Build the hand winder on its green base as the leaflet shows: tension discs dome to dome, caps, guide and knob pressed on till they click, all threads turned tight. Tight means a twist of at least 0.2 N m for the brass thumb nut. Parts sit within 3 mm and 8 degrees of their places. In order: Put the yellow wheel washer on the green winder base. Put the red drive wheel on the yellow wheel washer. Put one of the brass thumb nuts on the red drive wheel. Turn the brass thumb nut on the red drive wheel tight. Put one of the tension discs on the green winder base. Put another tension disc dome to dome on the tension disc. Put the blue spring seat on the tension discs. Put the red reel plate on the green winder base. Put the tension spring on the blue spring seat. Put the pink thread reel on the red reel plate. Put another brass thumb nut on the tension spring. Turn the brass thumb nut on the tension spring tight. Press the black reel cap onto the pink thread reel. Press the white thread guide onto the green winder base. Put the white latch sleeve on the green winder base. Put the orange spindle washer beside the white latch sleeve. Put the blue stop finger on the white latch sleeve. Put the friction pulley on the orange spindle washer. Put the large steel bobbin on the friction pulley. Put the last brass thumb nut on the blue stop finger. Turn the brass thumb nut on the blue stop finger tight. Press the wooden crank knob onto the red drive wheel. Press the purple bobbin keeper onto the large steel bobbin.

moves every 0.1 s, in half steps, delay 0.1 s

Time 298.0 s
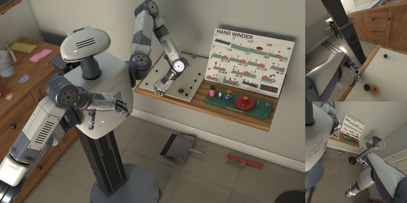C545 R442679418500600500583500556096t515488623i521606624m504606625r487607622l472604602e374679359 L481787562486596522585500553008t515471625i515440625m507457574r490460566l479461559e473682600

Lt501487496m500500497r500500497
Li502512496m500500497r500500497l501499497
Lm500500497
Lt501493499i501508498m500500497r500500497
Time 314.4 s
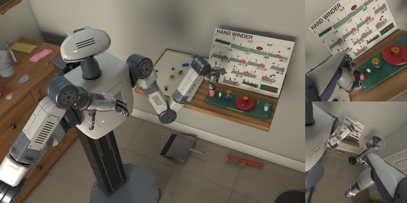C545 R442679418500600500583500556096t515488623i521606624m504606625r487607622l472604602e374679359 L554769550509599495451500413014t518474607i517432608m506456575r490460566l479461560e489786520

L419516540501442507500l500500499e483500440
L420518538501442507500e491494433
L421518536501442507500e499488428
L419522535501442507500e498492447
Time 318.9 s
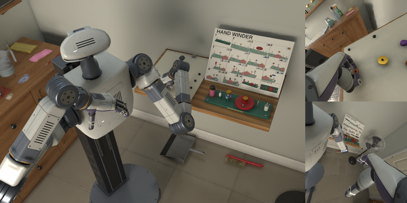C545 R442679418500600500583500556096t515488623i521606624m504606625r487607622l472604602e374679359 L490792577503600509595500470006t518469607i518439608m506456569r490460561l479461555e507769486

L500494500i501506497m500500497l500499498e512492499
L500482500t500496498m500500497r500499498l500499498e530478497
L505470498500504500500t500497498i501505498m500500497r500499498e535470493
L517466493500512500500t500499499i501504499m500499498l500499499
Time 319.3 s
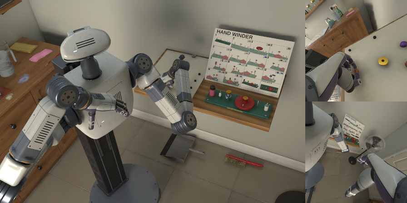C545 R442679418500600500583500556096t515488623i521606624m504606625r487607622l472604602e374679359 L490790577503600509595500469006t518469607i518439608m506456565r490459558l479460553e510768485

L530466489500522500500i500503499m500499501r499499500l500500501
L540466482501530503500m500500503r499500502
L554466478502536501500i500503498l500501502
L563466473502540501500e477494461
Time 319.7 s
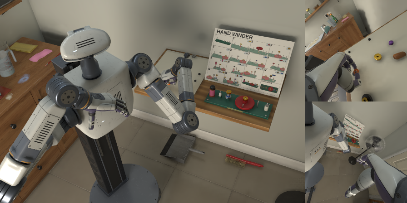C545 R442679418500600500583500556096t515488623i521606624m504606625r487607622l472604602e374679359 L497783575503600508589501455007t518469607i518439608m506456566r490459559l478459553e512764482

L571468471500542500500e472500468
L574470468500542500500e473498469
L580472466500542500500i501504498e479492471
L588474464500542500500t500498498e471512487
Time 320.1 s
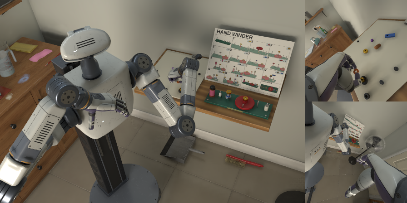C545 R442679418500600500583500556096t515488623i521606624m504606625r487607622l472604602e374679359 L510777569505600508573501432007t518469607i518439608m506456567r490459560l478460554e507763475

L593474462501542498500m500500499r500499499l501499499e461536514
L594478460501542498500t499499499l501499500e461550537
L599480460500542500500e472552551
L599484458500542500500t499498498e484548563
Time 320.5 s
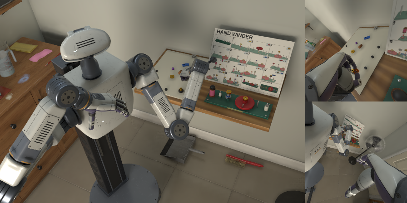C545 R442679418500600500583500556096t515488623i521606624m504606625r487607622l472604602e374679359 L529772561507600507551502414007t518469607i518439608m506456566r490458559l479459554e501768476

L600488457500542500500t500497498i501505498r500500499l500500499e495532554
L603490456498544499500m500499498r500500498e509510527
L606492455498542499500t500496498r500499498l500500498e521484493
L606494455499542497500i501506497m500499498r500499498l500499498e525476481
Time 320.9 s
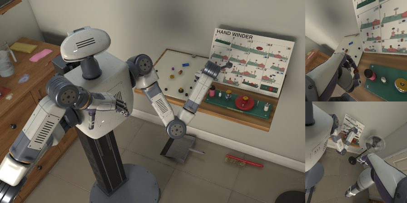C545 R442679418500600500583500556096t515488623i521606624m504606625r487607622l472604602e374679359 L549770552508600505524503403007t518469607i519439608m506455565r490458558l478459553e499774485

L604498454501542498500
L603502456501544498500m500500499
L600506457501542498500e521494513
L598508457499542497500e521496520
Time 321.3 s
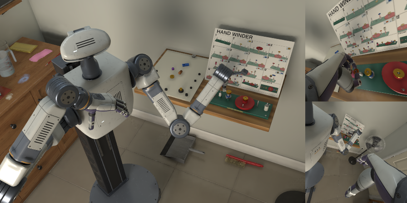C545 R442679418500600500583500556096t515488623i521606624m504606625r487607622l472604602e374679359 L569769543509600503495503400007t518469607i519439608m506455563r490457556l478458551e504770482

L594510460498542499500e522494518
L591510461498542499500
L587512461501542498500
L582514463501542498500
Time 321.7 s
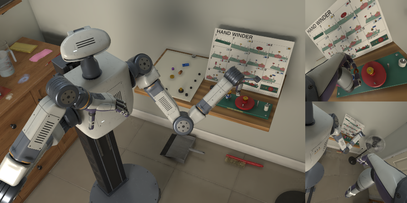C545 R442679418500600500583500556096t515488623i521606624m504606625r487607622l472604602e374679359 L587771534509600500467503406007t518469607i519439608m506455563r490457556l478458551e508768485

L575516466499542497500
L568514472499540497500
L557516475501536498500
L548516477501532498500
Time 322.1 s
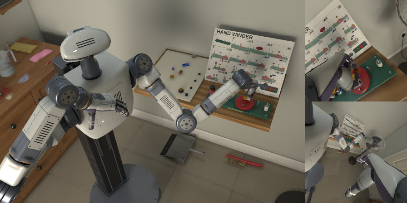C545 R442679418500600500583500556096t515488623i521606624m504606625r487607622l472604602e374679359 L602774527509600498442503418007t518469607i519439608m506455563r490457556l478458551e512767488

L536516482499526497500
L523514489498518499500
L512510495498510499500t500497498i500505498
Lt500499498i500503498m500500501l501500501
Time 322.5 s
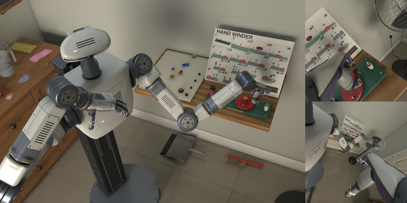C545 R442679418500600500583500556096t515488623i521606624m504606625r487607622l472604602e374679359 L608777524508600497430504429007t518469607i519439608m506455563r490457556l478458551e514766490

L500500500501502498500i500503499m500501502r500501502l501501502
Lt500499499m500501503r500501503
Lm500501503l500501502
Ll500501502
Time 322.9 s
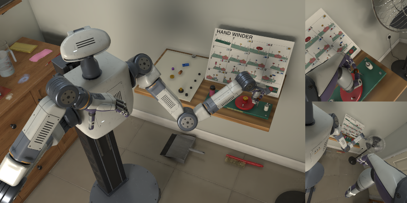C545 R442679418500600500583500556096t515488623i521606624m504606625r487607622l472604602e374679359 L608777524509600497429504430007t518469606i518439608m506456566r490458559l479459553e514767490

hold
hold
L502502501
L502506501
L504510502
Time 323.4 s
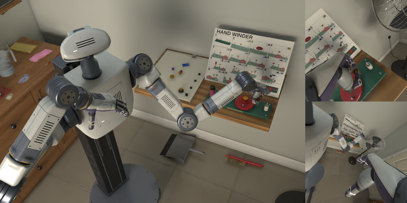C545 R442679418500600500583500556096t515488623i521606624m504606625r487607622l472604602e374679359 L608777524509600497429504430006t518469607i518439608m506456567r490458559l478460554e514767490

L502510501
L501508498
L500508500
L500508500
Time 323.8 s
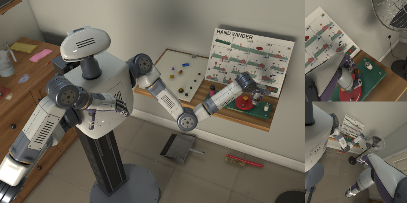C545 R442679418500600500583500556096t515488623i521606624m504606625r487607622l472604602e374679359 L609779524509600497429504430006t518469607i518439608m506456567r490458559l478460554e514767491

L500510500
L500512500
L500514500
L500512500
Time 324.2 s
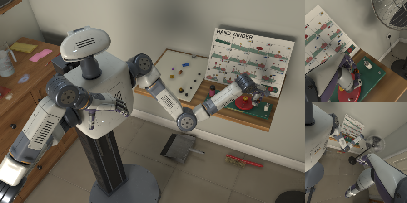C545 R442679418500600500583500556096t515488623i521606624m504606625r487607622l472604602e374679359 L609781524509600497429504430006t518469607i518439608m506456567r490458559l478460554e513768491

L500512500
L500514500
L500514500
L500514500
